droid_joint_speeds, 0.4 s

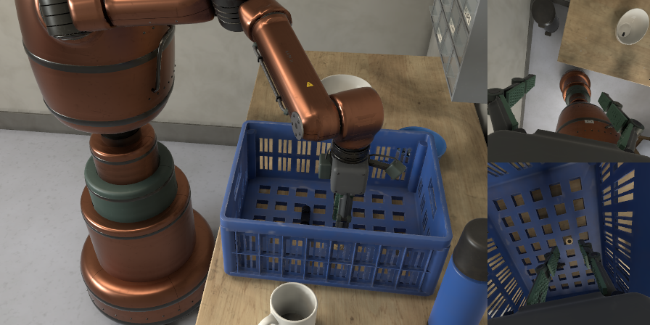R joints 103 19 125 70 74 77 113, 669 -518 962, 0 0 -100, 5 -100 0, 48. L joints 110 79 -72 106 -61 105 -125, 420 225 1247, 0 0 -100, 0 -100 0, 138. Torso joints 402. Camera 610 -1233 1737, -13 74 -66, 99 15 -3

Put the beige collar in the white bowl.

[0.00, 0.02, 0.05, -0.02, -0.03, -0.04, 0.01, 0.65, 0.00, 0.00, 0.00, 0.00, 0.00, 0.00, 0.00, 0.00, 0.001]
